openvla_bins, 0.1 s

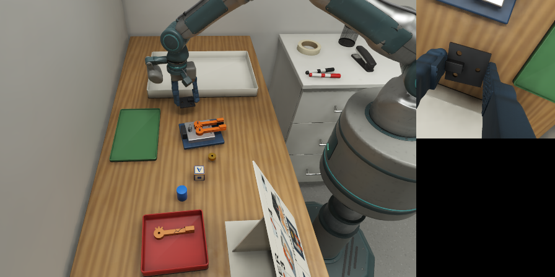R -106 -137 1058, -4 69 73, -97 14 -18, 54. Base. Camera 736, 3 -69 -73

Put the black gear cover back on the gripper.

132 135 113 128 128 128 125 128 128 128
